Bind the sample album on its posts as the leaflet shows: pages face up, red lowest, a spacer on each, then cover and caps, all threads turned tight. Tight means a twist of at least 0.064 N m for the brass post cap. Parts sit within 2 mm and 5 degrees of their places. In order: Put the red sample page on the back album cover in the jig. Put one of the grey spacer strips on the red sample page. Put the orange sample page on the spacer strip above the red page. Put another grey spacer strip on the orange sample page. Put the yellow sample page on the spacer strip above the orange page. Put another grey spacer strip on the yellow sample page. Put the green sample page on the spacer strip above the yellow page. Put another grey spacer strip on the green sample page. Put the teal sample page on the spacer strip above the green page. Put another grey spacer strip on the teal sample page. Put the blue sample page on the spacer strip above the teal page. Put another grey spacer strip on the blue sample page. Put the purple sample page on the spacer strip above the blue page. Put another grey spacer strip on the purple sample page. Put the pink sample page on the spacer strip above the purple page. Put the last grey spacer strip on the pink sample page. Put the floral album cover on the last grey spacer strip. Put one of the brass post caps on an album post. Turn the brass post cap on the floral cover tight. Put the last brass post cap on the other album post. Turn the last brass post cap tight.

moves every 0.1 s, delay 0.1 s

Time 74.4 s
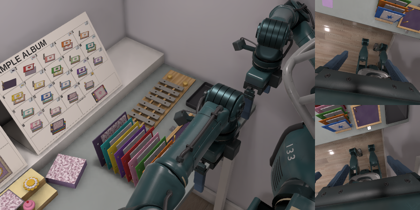C545 R567679432501600500559500580110e599652494 L535683381501600500559500581110e496632317

hold
B501502499
B505506498
B510512496
B515518494
B519524491
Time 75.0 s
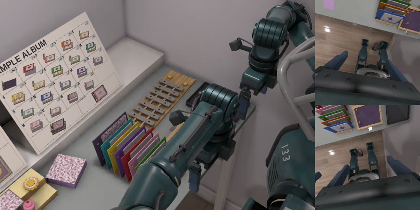C545 R564679432501600500560500580110e597652493 L531683381501600499560500580110e493632317

B522528490
B525531489
B527533488
B528535487
B529536487
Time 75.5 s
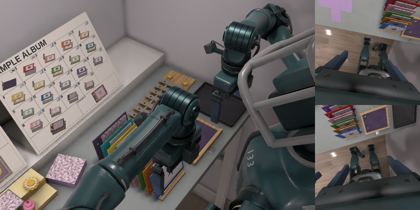C545 R546679428501600500563500577110e583652488 L511683379501600499563500578110e472632317

B528535488
B527533488
B524529489
B521525490
B516521492
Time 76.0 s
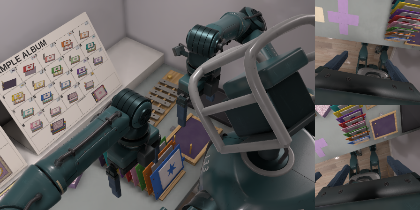C545 R526679425501600500567500575110e566652484 L489683377501600499566500575110e447632317

B512516494
B508510497
hold
hold
hold
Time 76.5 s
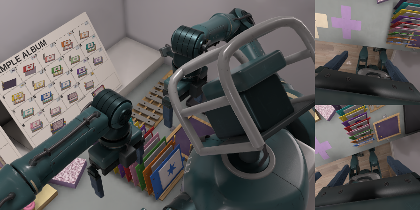C545 R520679424501600500568500574110e559652482 L482683377501600499568500574110e437632318

hold
hold
R500504503500504500500e508496501 L496502506502503499500
R501508507500508500500e516494503 L493503513505506497500
R501512511500513500500e522493504 L488505521508510495500
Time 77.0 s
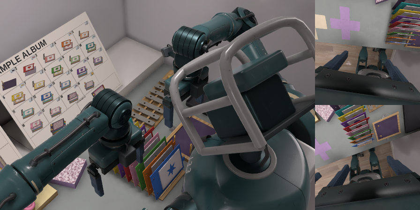C545 R520680425501600500571500571110e560651482 L481684379502600501570498572110e437633318

R501516513500517500500e524494504 L485507526511513495500
R501518514500518500500e521500504 L484508528512514495500
R501517514500518500500 L484507528512513494500
R502517514500518500500 L484506528511513494500
R501517515500519501500 L484507528511514495500
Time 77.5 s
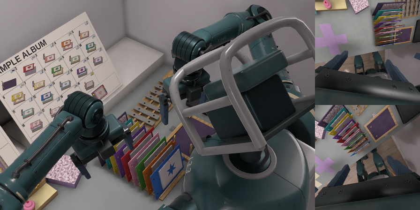C545 R521689432501600500589499546110e571650484 L474687392515597519583477551110e432643316

R501517515500519501500 L484507528512514495500
R502517514500518500500 L485506527512513494500
R502518514500518500500 L485506527512513494500e495517503
R501518515500518500500 L485507527511514494500e496514508
R501517515500518500500 L485507527511514495500
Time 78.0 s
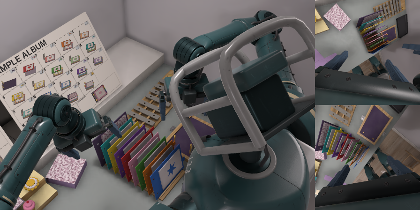C545 R522699441500600499600500510110e580657487 L464691409534588534589458519110e429655319

R501517515500518500500 L485506527512514495500
R501517514500518500500 L485506526512513494500
R501518514500519500500 L485506526512513494500
R501518515500519501500 L485506526512514494500
R502518515500518501500 L486507525512514495500
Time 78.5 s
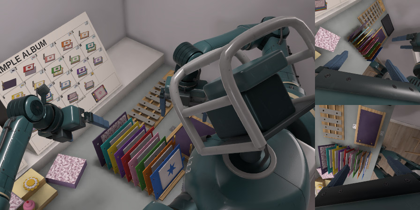C545 R523708448501600499598499478110e585661487 L457694422551576540585448490110e427663325

R502519514500518500500 L488511521512514496500
R501522514500518500500e509506499 L492516516512513498460
R500532514500517500500 L498524507513513501460
R500541513501515500500 L505531497513511505460e500518492
R501548509501511500500 L512538485512508508460e500517476
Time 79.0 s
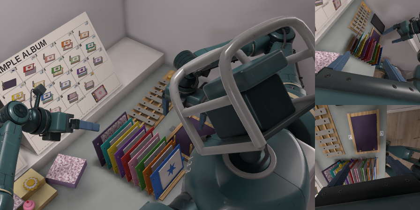C545 R523722455500600499586499448110e591666487 L453703430564565541576452457094e427674334

R501547505500506500500 L517541477511505510460e500514469
R500538501500503501500 L521540476509504511460e502514468
R499527500 L522540479507503510460e503513473
R499513500 L523537489506502508460
L523536498504501506460
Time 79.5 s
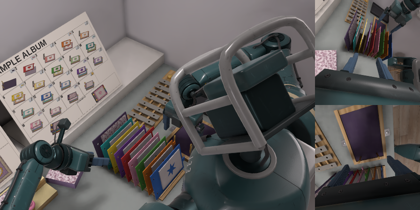C545 R524742457500600500581500441110e592675487 L463724419556568548579474444049e428682320

L520528506502501503500
L515520508
L507510505
hold
hold
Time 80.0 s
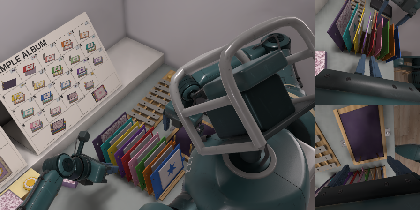C545 R524742457500600500581500441110e592675487 L471735421554569549579479443014e429688322

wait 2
L507504505
L515509510500500501500
L518513512
L517514512500501500500e501504518
L514514511e502505517
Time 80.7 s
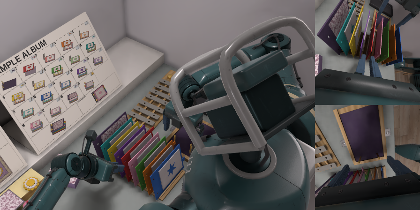C545 R524742457500600500581500441110e592675487 L476739424553569549579479442014e429689326

L510512509
L506507505
hold
hold
hold
